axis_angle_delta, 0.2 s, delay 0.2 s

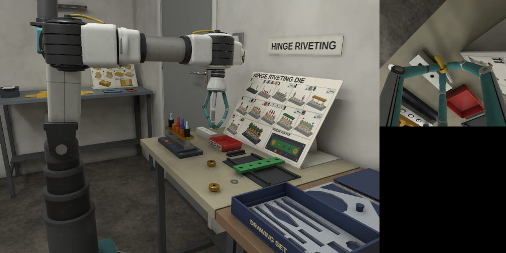R 596 59 44, -11 -9 -99, 38 -92 4, 13, tips 0 -12 198, 15 8 199, -9 5 198. Base. Camera 28 -931 356, 40 88 -27, 91 -42 0

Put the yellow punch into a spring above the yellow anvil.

position: -5.0 -9.0 1.9; rotation: 0.03 -0.02 -1.00 10.4; gripper: 0.0; thumb: 0.0 0.4 -0.1; index: -1.2 -0.8 -0.5; middle: 0.8 0.1 -0.2
base: 0.0 0.0 0.0
